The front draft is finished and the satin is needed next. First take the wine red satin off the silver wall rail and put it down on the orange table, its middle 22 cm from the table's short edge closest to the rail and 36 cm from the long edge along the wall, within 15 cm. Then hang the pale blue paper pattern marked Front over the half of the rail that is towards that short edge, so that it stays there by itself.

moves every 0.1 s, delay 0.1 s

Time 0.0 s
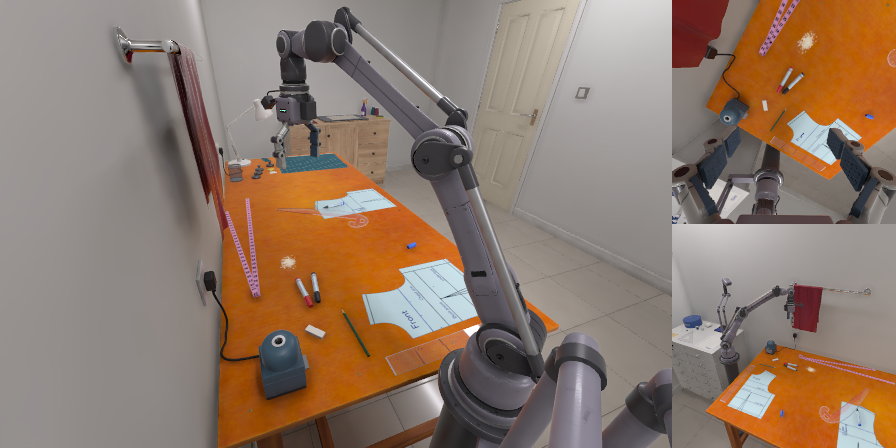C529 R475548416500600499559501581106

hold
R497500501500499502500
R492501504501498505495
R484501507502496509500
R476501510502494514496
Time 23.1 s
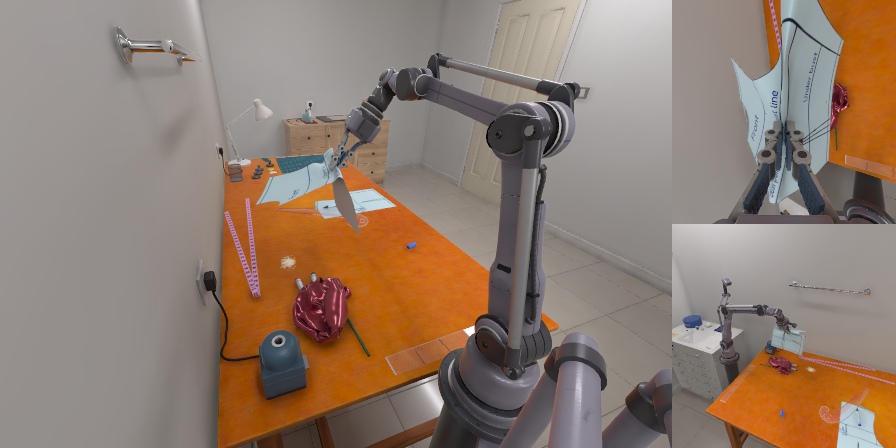C529 R497554431443582490580558515002

R497498499500500501500
R491494499500500503500
R481486498499500506500
R470478496498500509500
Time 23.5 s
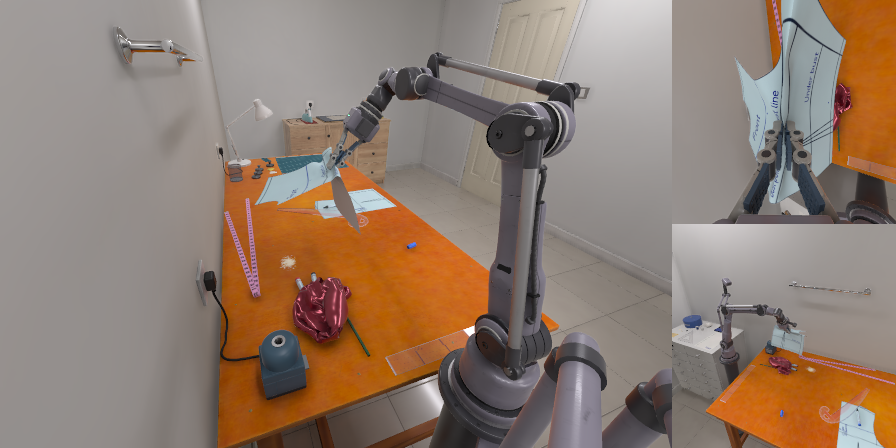C529 R495553430442581490579559515002

R461471494498500512500
R454464493497500515500
R452459493497500516500
R453457493497500517500
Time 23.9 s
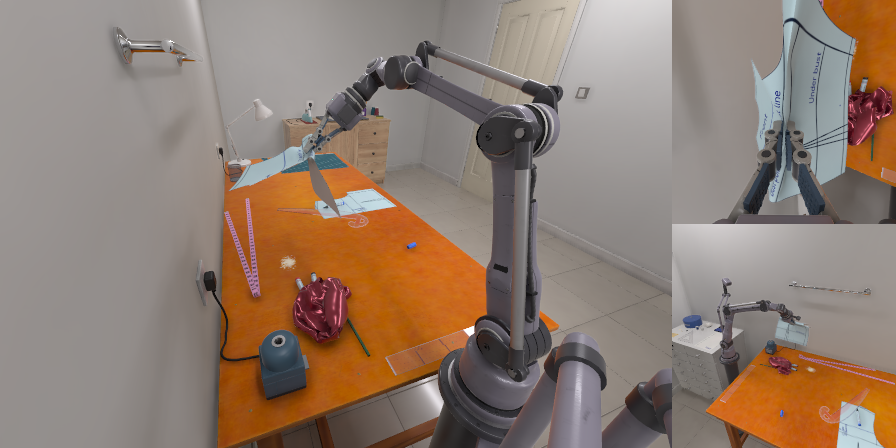C529 R478540428429569487568573512002

R455455493497500519500
R458451493496500520500
R463448492496500522500
R468444492496501525500
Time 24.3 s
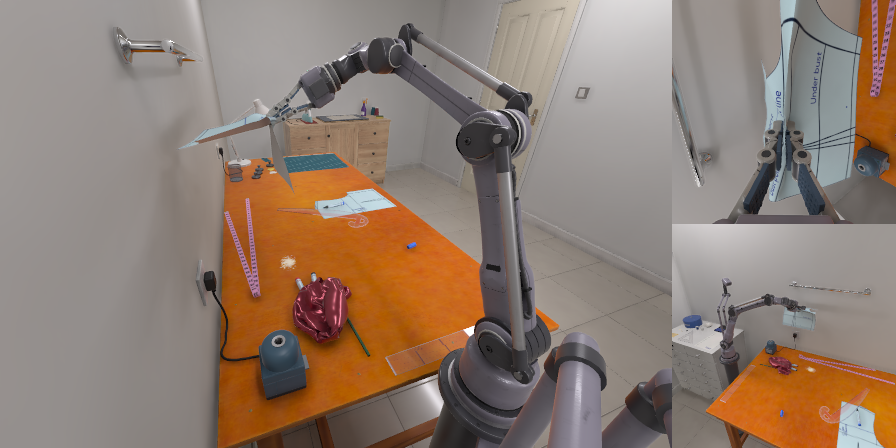C529 R458520425413547484546588508002

R475440493495501527500
R482437494495500528500
R488435496495500529500
R493434498495500529500
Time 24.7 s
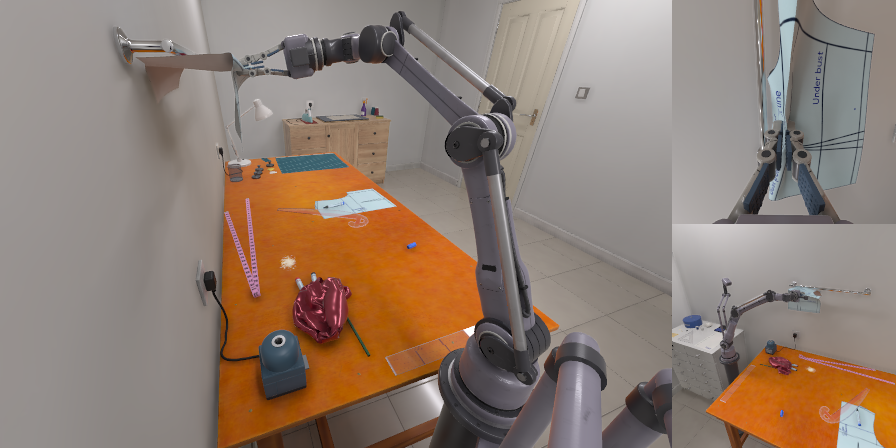C529 R447494422402510482510599502002

R495437499495501529500
R495441499495501530500
R493447498495501529500
R490455496496501527500
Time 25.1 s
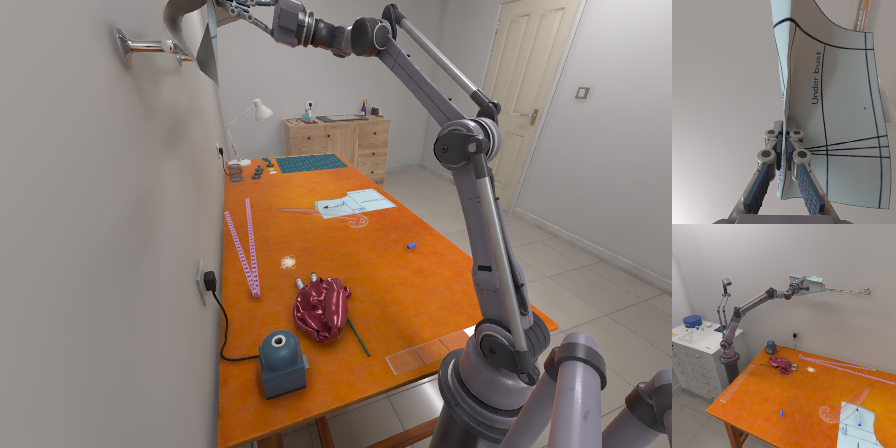C529 R444466421407467484468594494002

R490469496497501522500
R491483497497500514500
R495499499499499505500
R499513501501498495500
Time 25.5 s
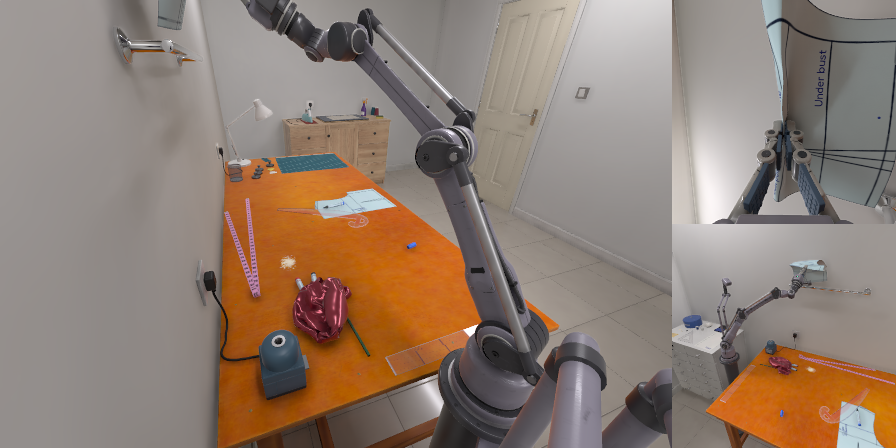C529 R440452420421440487440580490002

R507521504502497488500
R516523506503497485500
R524522508504497484500
R529518509504497485500
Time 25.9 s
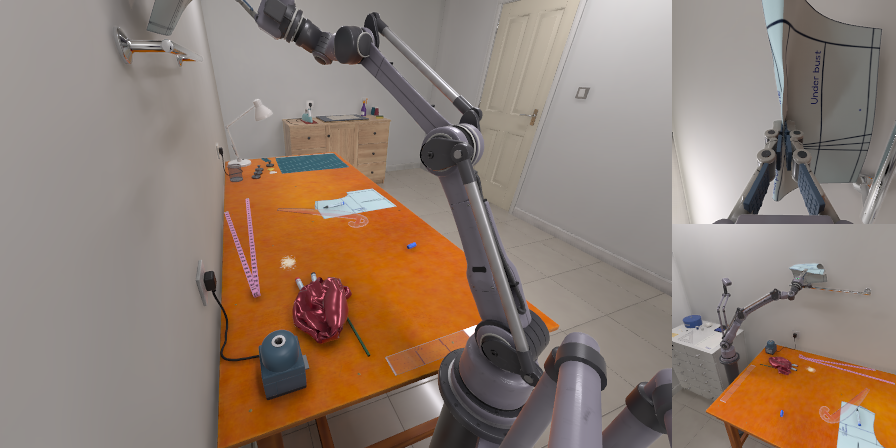C529 R443460421414452482453587490002

R529514509503498488500
R524511508502499490500
R514507505501499493500
R501503501501500496500
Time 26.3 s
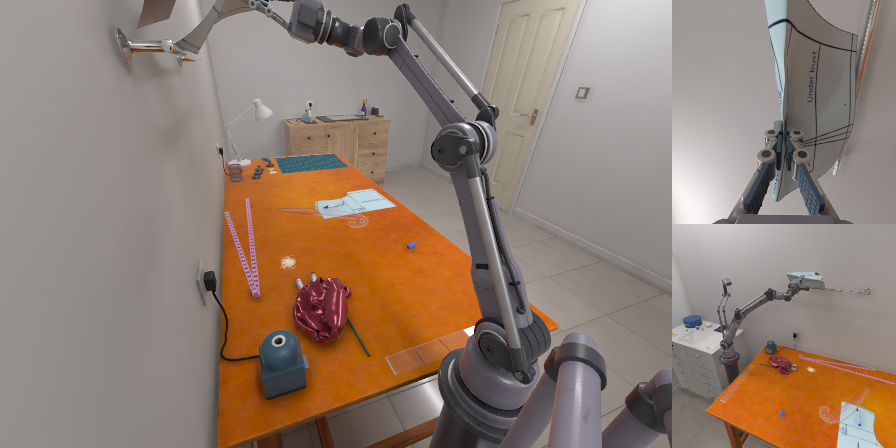C529 R455466425407470478471595493002

R487501495501501498500
R476501491501502500500
R471504490500502499500
R471509490500502497500
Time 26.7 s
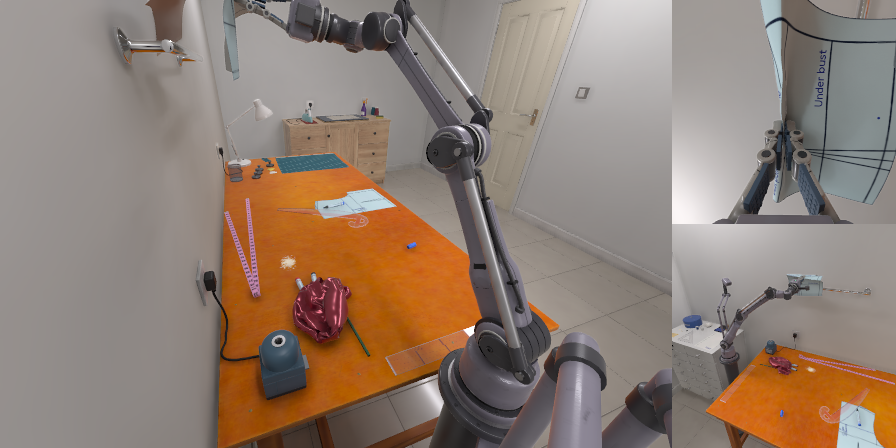C529 R450467423406474478474596495002

R474515491501501495500
R478519493502500494500
R481521494502500494500
R483520494501500495500
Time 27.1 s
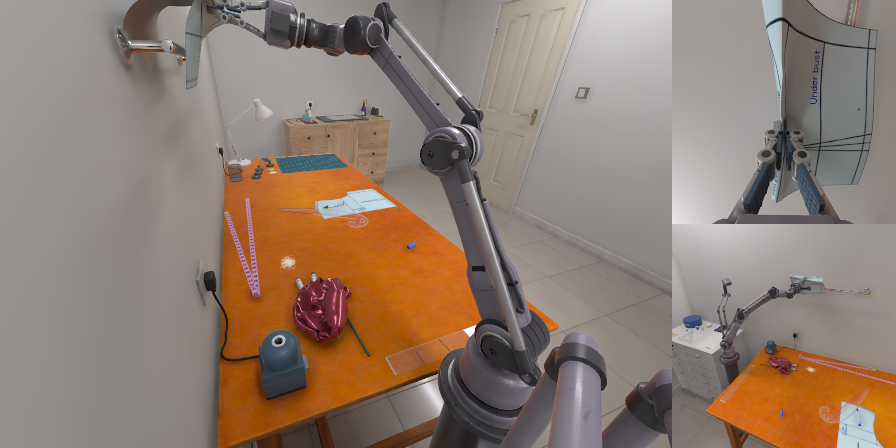C529 R439473419404480479481598496002

R485517495500500496500
R488514496500500497500
R490510497501500498500
R493506498
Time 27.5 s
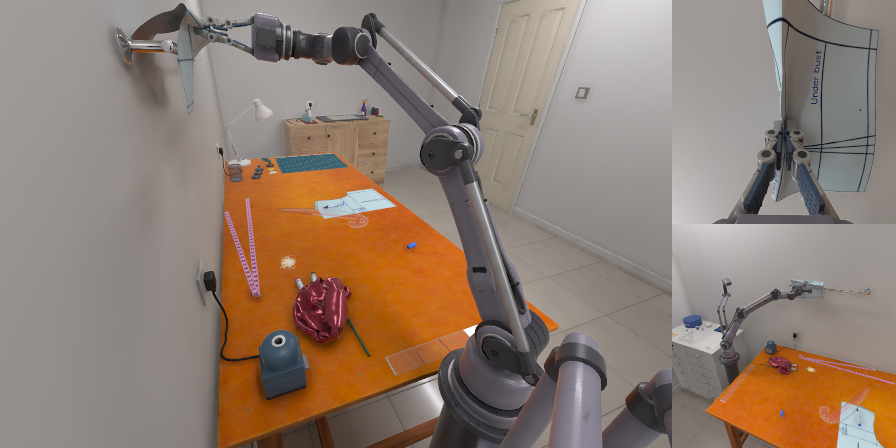C529 R432481417403486479486599497002

R496504499500500499500
hold
hold
hold
